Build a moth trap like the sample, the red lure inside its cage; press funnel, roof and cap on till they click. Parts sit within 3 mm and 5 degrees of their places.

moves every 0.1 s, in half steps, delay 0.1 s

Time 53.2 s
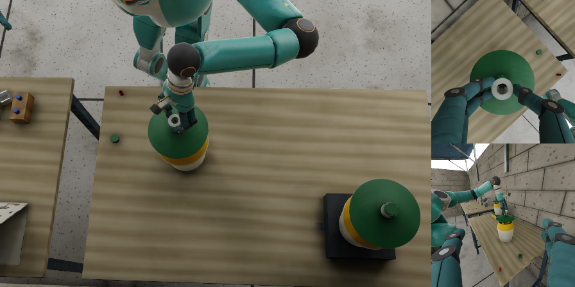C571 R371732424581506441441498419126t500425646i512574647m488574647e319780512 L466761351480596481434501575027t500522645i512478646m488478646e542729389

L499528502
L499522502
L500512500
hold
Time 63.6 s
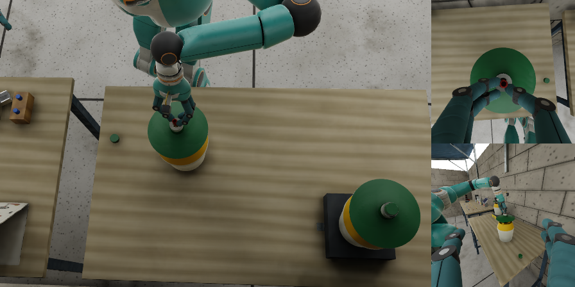C571 R371732424581506441441498419126t500425646i512574647m488574647e319780512 L466761353495595470401500516006t500512644i512488646m488489645e540708390

L500504500t500499500
hold
Li500503499
Li500502499
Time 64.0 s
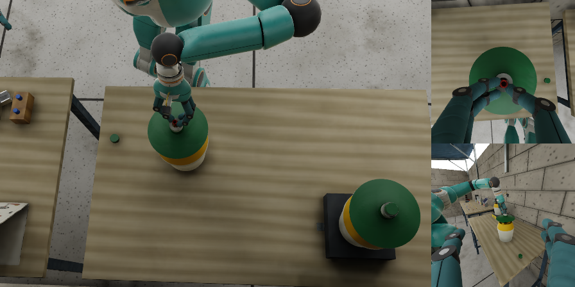C571 R371732424581506441441498419126t500425646i512574647m488574647e319780512 L466762353495595470401500516006t500512645i512488646m488489645e540709390

Lt500499500i500501500
Lt500501500i500499500m500499500
Lt500502500i500497500m500497500
Lt500504500i500496500m500496500
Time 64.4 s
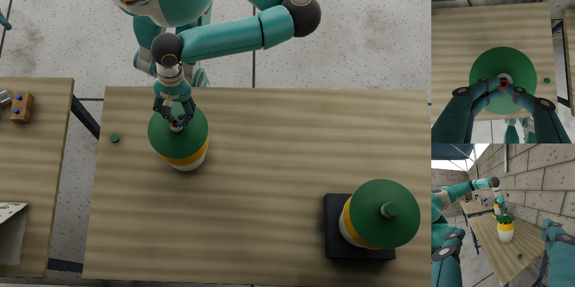C571 R371732424581506441441498419126t500425646i512574647m488574647e319780512 L466762353495595470401500516008t500513645i512487646m488488645e540709390

Lt500505500i500495500m500495500
Lt500513500i500488500m500487501
Lt500514500i500487500m500486501
Lm500488501
